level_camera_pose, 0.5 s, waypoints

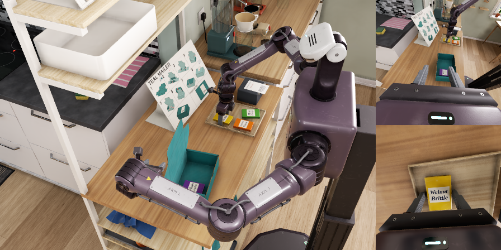R 118 1355 1432, -6 100 3, 48 0 88, 69. L -163 1027 863, 25 53 81, 96 -2 -28, 50. Base. Camera 1374, -3 70 72, 100 5 0
R529839608494600503548500588069 L459757466525553581596498472050 B500500500

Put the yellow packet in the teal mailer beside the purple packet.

R529839608494600503548500588068
